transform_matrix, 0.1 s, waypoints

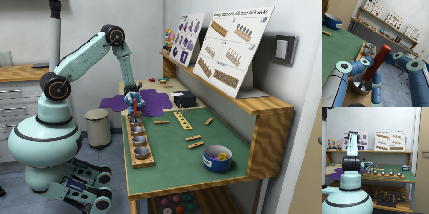R 329 -76 111, 0 -100 3, -100 0 -1, 27, tips 0 -11 147, 22 15 148, -22 15 148. Base. Camera 249 -1064 503, 19 91 -38, 98 -21 -1
matrix: -0.007 -1.000 0.002 0.329 0.034 -0.002 -0.999 -0.076 0.999 -0.007 0.034 0.111; gripper: 0.027; thumb: 0.000 -0.011 0.147; index: 0.022 0.015 0.148; middle: -0.022 0.015 0.148
base: 0.000 0.000 0.000

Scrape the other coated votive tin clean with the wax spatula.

matrix: -0.005 -1.000 0.004 0.297 0.034 -0.004 -0.999 -0.084 0.999 -0.005 0.034 0.112; gripper: 0.013; thumb: 0.000 0.008 0.135; index: 0.016 0.001 0.144; middle: -0.018 0.001 0.145
